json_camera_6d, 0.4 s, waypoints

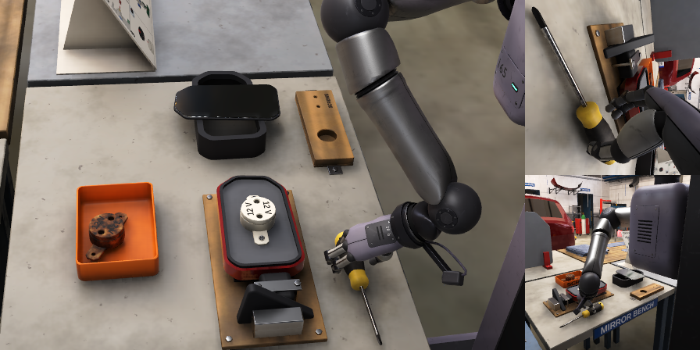R 140 131 1274, -14 38 92, -98 9 -19, 45, tips 13 11 105, 20 68 106, 6 68 105, -8 34 56. Base. Camera 969, 6 -74 -67
{"arm": {"position": [0.140, 0.131, 1.274], "rotation": [0.150, 0.922, -0.356, -0.979, 0.088, -0.185], "gripper": 0.045, "thumb": [0.013, 0.011, 0.105], "index": [0.020, 0.068, 0.106], "middle": [0.006, 0.068, 0.105], "ring": [-0.008, 0.034, 0.056]}, "base": [0.000, 0.000, 0.000]}

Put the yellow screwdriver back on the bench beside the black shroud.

{"arm": {"position": [0.139, 0.140, 1.281], "rotation": [0.152, 0.921, -0.358, -0.979, 0.089, -0.186], "gripper": 0.044, "thumb": [0.012, 0.012, 0.105], "index": [0.020, 0.067, 0.106], "middle": [0.006, 0.066, 0.105], "ring": [-0.008, 0.034, 0.055]}, "base": [-0.001, 0.000, 0.000]}
